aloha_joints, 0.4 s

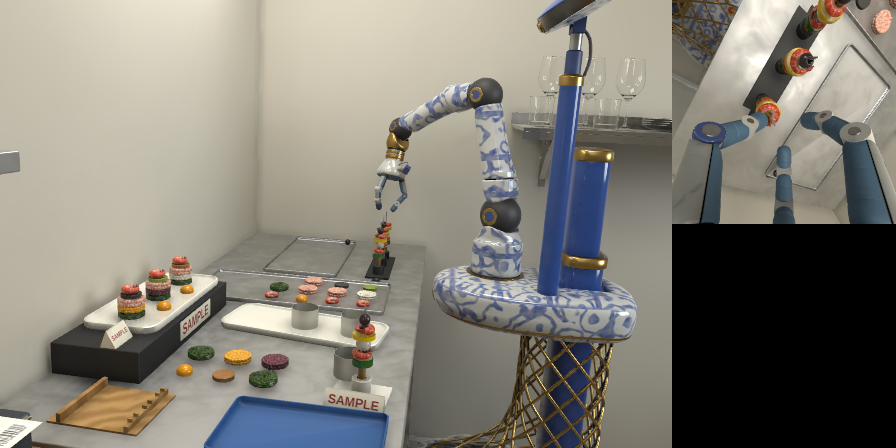R joints 40 9 2 108 18 68 -49, 402 -172 182, 13 27 -95, 99 5 15, 43, tips 0 -29 147, 25 15 147, -26 15 146. Torso joints 507. Base. Camera 233 1734 498, 16 -97 -20, -98 -17 4
[0.694, 0.149, 0.039, 1.888, 0.314, 1.183, -0.858, 0.30, 0.000, -0.029, 0.147, 0.025, 0.015, 0.147, -0.026, 0.015, 0.146, 0.507, 0.000, 0.000, 0.000]

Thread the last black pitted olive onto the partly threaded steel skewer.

[0.659, 0.370, 0.041, 1.550, 0.166, 1.300, -0.900, 0.19, 0.000, -0.021, 0.146, 0.018, 0.011, 0.146, -0.019, 0.011, 0.146, 0.506, 0.000, 0.000, 0.000]
